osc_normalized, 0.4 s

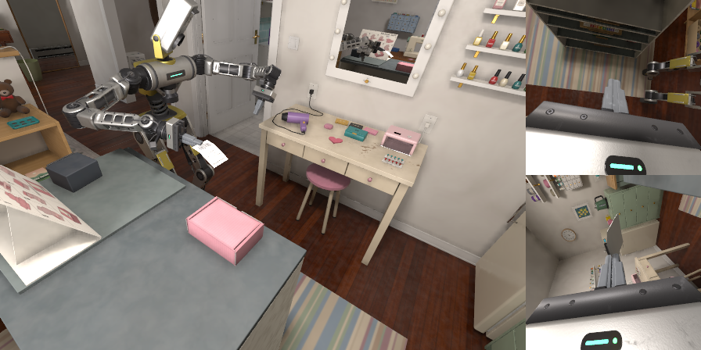R 595 -327 174, 95 26 -15, -15 -1 -99, 0. L 536 120 137, -4 -57 -82, -100 8 -1, 0. Base. Camera 1229 -904 670, -42 69 -60, 82 56 7

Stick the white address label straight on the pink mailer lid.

[0.000, 0.000, 0.000, 0.000, 0.000, 0.000, 1.00, 0.000, 0.000, 0.000, 0.000, 0.000, 0.000, 1.00, 0.110, 0.000, 0.000]
